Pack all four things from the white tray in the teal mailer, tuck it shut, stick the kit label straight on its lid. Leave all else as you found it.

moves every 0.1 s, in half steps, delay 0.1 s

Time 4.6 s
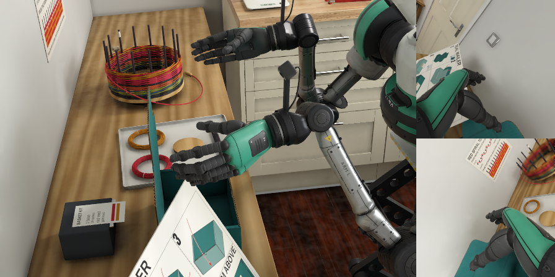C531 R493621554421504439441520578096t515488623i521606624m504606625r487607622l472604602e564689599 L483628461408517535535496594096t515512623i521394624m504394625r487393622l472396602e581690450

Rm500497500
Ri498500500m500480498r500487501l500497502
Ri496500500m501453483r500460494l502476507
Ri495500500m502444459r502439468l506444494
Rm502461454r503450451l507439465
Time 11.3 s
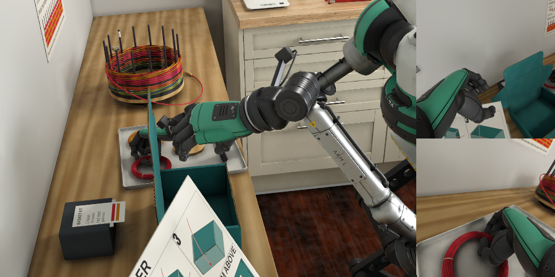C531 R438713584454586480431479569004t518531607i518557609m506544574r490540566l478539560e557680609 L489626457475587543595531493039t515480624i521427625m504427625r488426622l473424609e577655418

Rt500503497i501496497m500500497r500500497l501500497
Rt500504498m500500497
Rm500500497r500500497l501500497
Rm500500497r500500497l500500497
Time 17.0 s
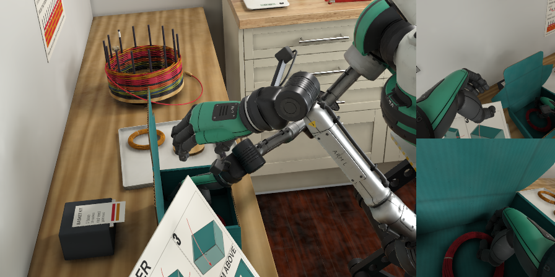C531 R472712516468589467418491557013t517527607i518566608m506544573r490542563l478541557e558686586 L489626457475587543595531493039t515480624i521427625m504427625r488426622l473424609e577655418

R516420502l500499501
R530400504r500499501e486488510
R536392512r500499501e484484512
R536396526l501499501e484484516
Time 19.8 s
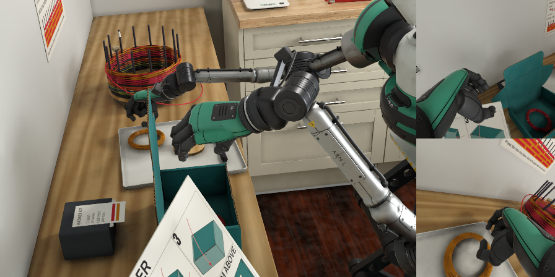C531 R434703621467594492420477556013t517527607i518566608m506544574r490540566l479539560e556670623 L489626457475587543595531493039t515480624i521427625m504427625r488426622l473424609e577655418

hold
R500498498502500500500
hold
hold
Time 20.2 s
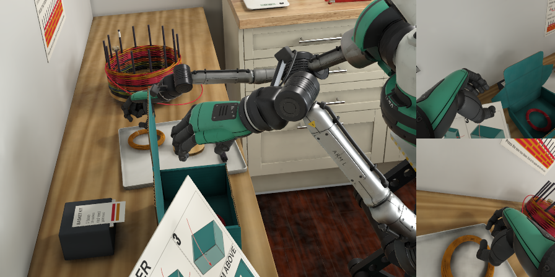C531 R433703621467594493420476556013t517527607i518566608m506544574r490540566l479539560e554669621 L489626457475587543595531493039t515480624i521427625m504427625r488426622l473424609e577655418

R494514498500502496500t499497500i499504500
R490528496502502492500t499496500
R488538496
R492536498502500496500
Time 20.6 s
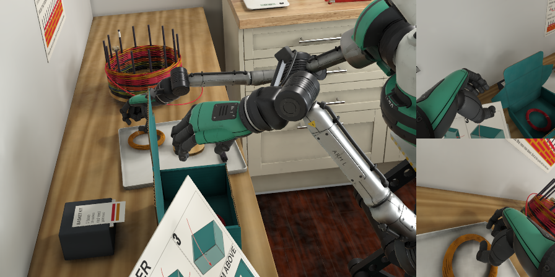C531 R432706621470595494420478556017t517525607i517569608m506544574r490540566l479539560e552668618 L489626457475587543595531493039t515480624i521427625m504427625r488426622l473424609e577655418

R496532500
R498526500
R500516500
R500506498
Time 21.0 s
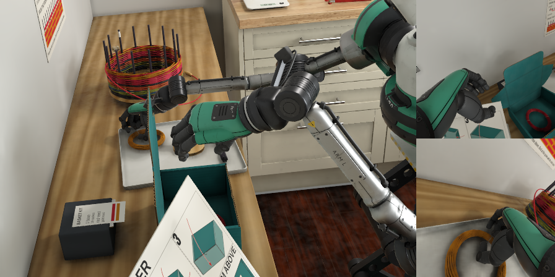C531 R431713621471596495420479556019t516523607i517570608m506544574r490540566l479539560e550668615 L489626457475587543595531493039t515480624i521427625m504427625r488426622l473424609e577655418

Rt501500500
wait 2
Rt501505500i501495500
hold
Ri501495500
Ri500495500
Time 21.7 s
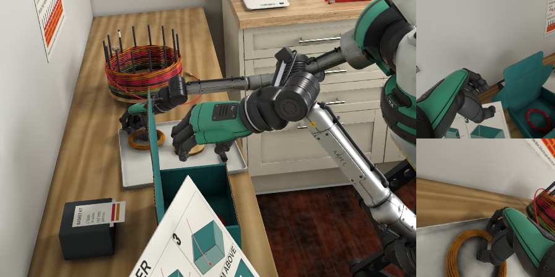C531 R431713620471596495420479556014t517526606i518567608m506544574r490540566l479539560e550669615 L489626457475587543595531493039t515480624i521427625m504427625r488426622l473424609e577655418

Ri500495500
Rt500503500i500495500
Rt500504500i501495500
Rt500504500i501494500
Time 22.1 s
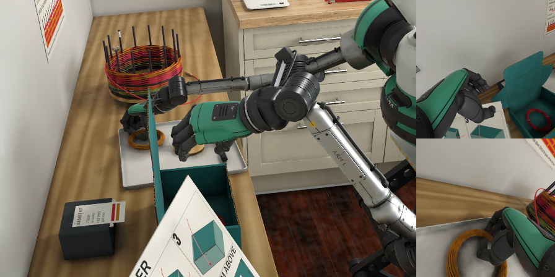C531 R431713620471596495420479556009t517528606i518561608m506543574r490540566l479539560e550669615 L489626457475587543595531493039t515480624i521427625m504427625r488426622l473424609e577655418

Rt500504500i501494500
Ri500497500
Rt500501499i500498498
Rt501503498i501496497m500500497r500500497l501500497
Ri501496497
Rt500504498i501494497m500500497r500500497
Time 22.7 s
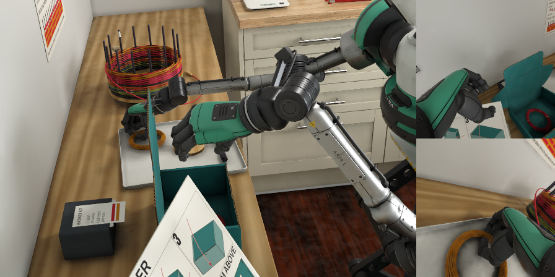C531 R431714620471596495420479556004t518532607i518557608m506544573r490540565l479539559e550669615 L489626457475587543595531493039t515480624i521427625m504427625r488426622l473424609e577655418

Rm500500497r500500497l500500497
hold
Rm500500497r500500497
R500496500m500500497r500501497l500501498
R500476500
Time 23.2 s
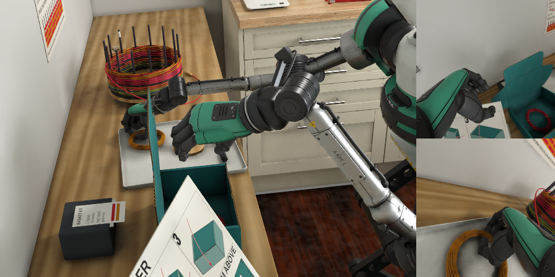C531 R431714620472596495420479556003t518533607i518557609m507544568r490540560l479539554e550669615 L489626457475587543595531493039t515480624i521427625m504427625r488426622l473424609e577655418

R504454498m500500497
R526438488498500500500m500501498r500501499l500501499e522498536
R554438478e540508552
R580444466498500498500e554514558
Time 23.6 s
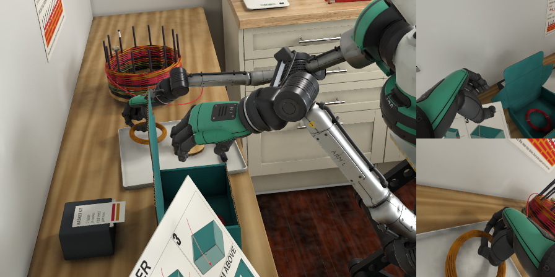C531 R434705619471596494420479556003t518533607i518557608m507544565r490542558l478540553e551668618 L489626457475587543595531493039t515480624i521427625m504427625r488426622l473424609e577655418

R592450460
R598452456498500496500
R598454452
R592454444498498496500
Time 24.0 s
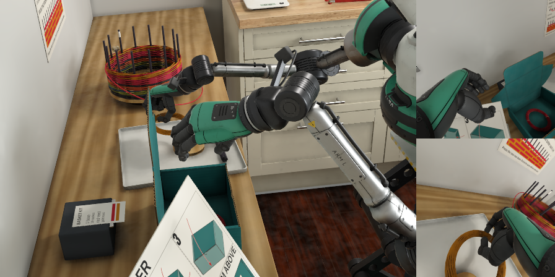C531 R452694611472596494420480557003t518533607i518557608m507545565r490542558l478541552e563671629 L489626457475587543595531493039t515480624i521427625m504427625r488426622l473424609e577655418

R586458434498498494500
R574464420
R560472408498500496500e488508482
R540480394498500496500e470512462
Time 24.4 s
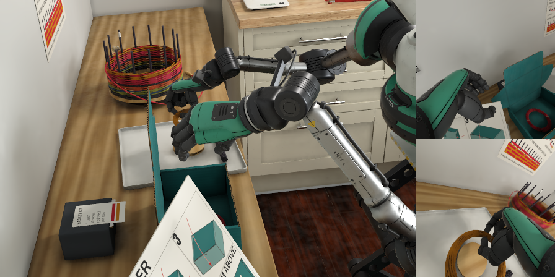C531 R468686597474596493419482556003t518533607i518557608m507545565r490542558l478541552e568672633 L489626457475587543595531493039t515480624i521427625m504427625r488426622l473424609e577655418

R524486388498500496500e456516444
R513492382498500496500e448518430
R507496382498500496500e448514422
R502498382498500496500e452508418
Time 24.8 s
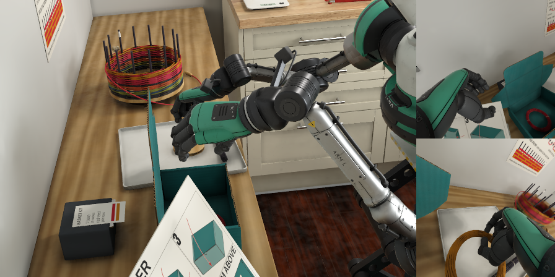C531 R473684575476597492419484557003t518533607i518557608m507545565r490542558l478541552e561675623 L489626457475587543595531493039t515480624i521427625m504427625r488426622l473424609e577655418

R501498382498498496500e456504416
R500498382e460500414
R500498382498500498500e464496412
R500498384e468492410
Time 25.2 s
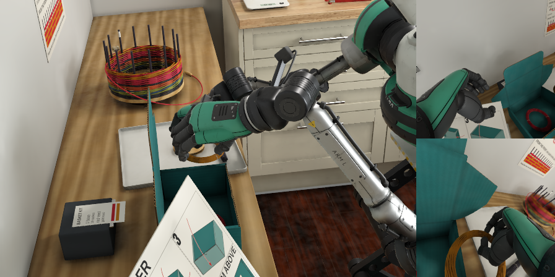C531 R473684551478597491419487557003t518533607i518557608m507545565r490542558l478541552e552676606 L489626457475587543595531493039t515480624i521427625m504427625r488426622l473424609e577655418

R500500384498500498500e472488410
R502500384e478484408
R500502388498498498500e484482410
R500524410e496490430
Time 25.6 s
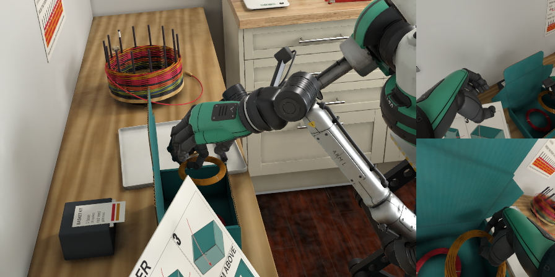C531 R473684528479597490419489557003t518533607i518557608m507545565r490542558l478541552e546674588 L489626457475587543595531493039t515480624i521427625m504427625r488426622l473424609e577655418

R496552438498500500500e506504456
R494572470
R494580490
R496572500
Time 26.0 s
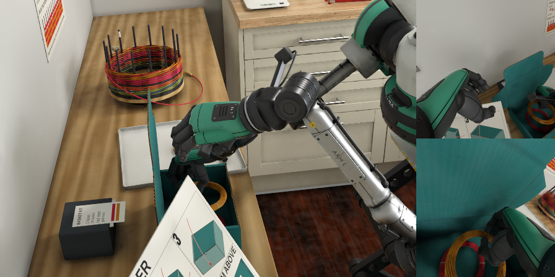C531 R473695517480597489419489557003t518533607i518557608m507545565r490542558l478541552e547674577 L489626457475587543595531493039t515480624i521427625m504427625r488426622l473424609e577655418

R498564502
R500550500
R500540500
R500522500
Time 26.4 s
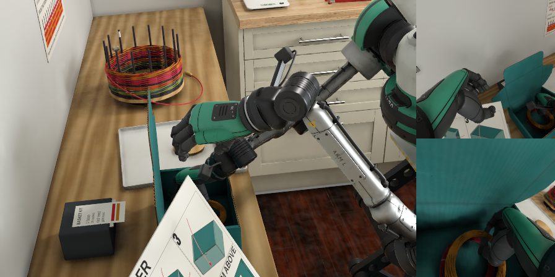C531 R472707517480597489419489557003t518533607i518557608m507545565r490542558l478541552e550678577 L489626457475587543595531493039t515480624i521427625m504427625r488426622l473424609e577655418

Ri501495498
hold
hold
hold
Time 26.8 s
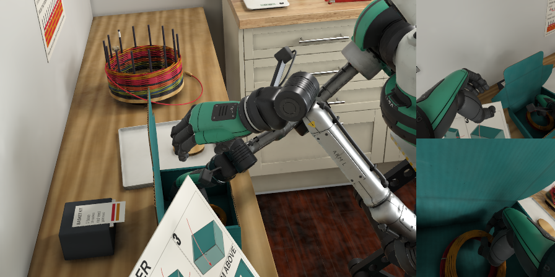C531 R472709517480597489418489557003t518533607i519557608m507545565r490542558l478541552e551679577 L489626457475587543595531493039t515480624i521427625m504427625r488426622l473424609e577655418

hold
R502500500t500502498i501498499
Rt500499500i500499500
Ri500501500
Rt500498500i499502500
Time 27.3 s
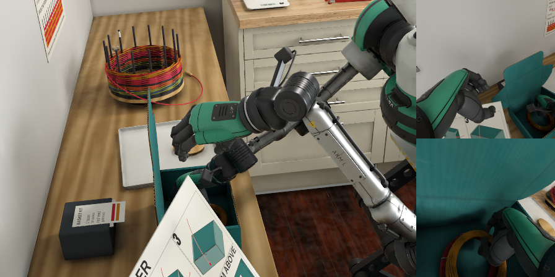C531 R472710517480597489419489557004t518532607i519557608m507545565r490542558l478541552e551679577 L489626457475587543595531493039t515480624i521427625m504427625r488426622l473424609e577655418

Rt500498500i500503500
Rt500497500i500503500
Rt500495501i499508500m500499504r500500502l500499502
Rt500497499i499506499m500500506l500499504
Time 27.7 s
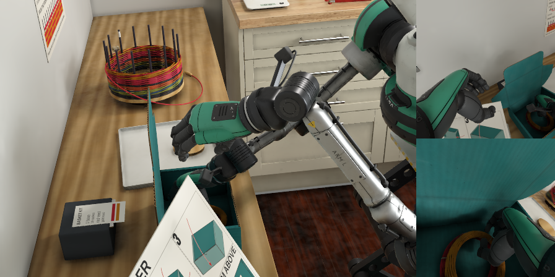C531 R472710517480597489419489557009t518529607i519561608m507545565r490542558l478541552e551679577 L489626457475587543595531493039t515480624i521427625m504427625r488426622l473424609e577655418

Rt500499499m500499507r500497504l500499503
Rm500500505r500497504
Rm500500504l501500502
Rr500500502
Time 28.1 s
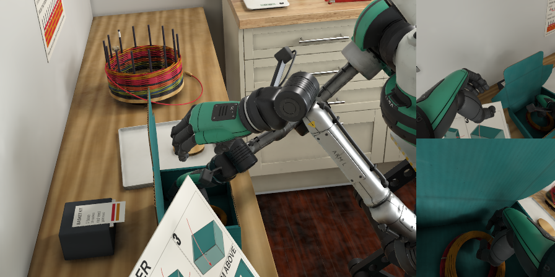C531 R472709517480597489419489557013t518527606i518566608m507544572r490539563l478540556e551679577 L489626457475587543595531493039t515480624i521427625m504427625r488426622l473424609e577655418

hold
Rr500501501l500500502
Rr500501501
R500494500t499497500i499503500r500501501
R504470500t499491502i499509500r500501502
R510442502t498488503i498514503l500499501e488486506
R522416502t497485510i498516511e484482508
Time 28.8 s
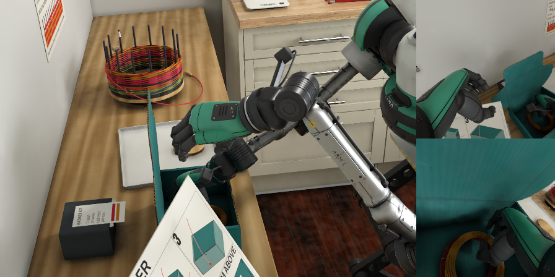C531 R472708517480597489419489557018t517524607i517570608m507544574r490540565l479540559e551678577 L489626457475587543595531493039t515480624i521427625m504427625r488426622l473424609e577655418

R532404508t498486514i499514517e484482510
R534406526498502500500t501484513i500515513e488488520
R528420550496502502500t501483508i500513506
R514450580492504502500t501484501i500511500
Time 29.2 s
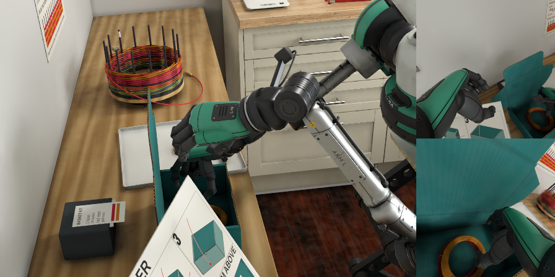C531 R478690519479597488419489557048t515505622i515591624m507544574r490541566l478539560e548675580 L489626457475587543595531493039t515480624i521427625m504427625r488426622l473424609e577655418

R500480604490504504500i500510498
R492500616488506504500t499494498
R490504618488506504500t499497500e536518596
R492504616488506504500e540512594
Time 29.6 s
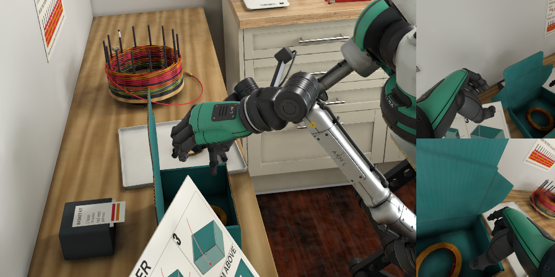C531 R479683537476595482421491560071t516489623i515605624m507544574r490541566l478539560e551679595 L489626457475587543595531493039t515480624i521427625m504427625r488426622l473424609e577655418

R491502616488506506500e546510590
R492504614488506506500e550508584
R492504614488506506500e554502580
R494508614488506506500e558500576
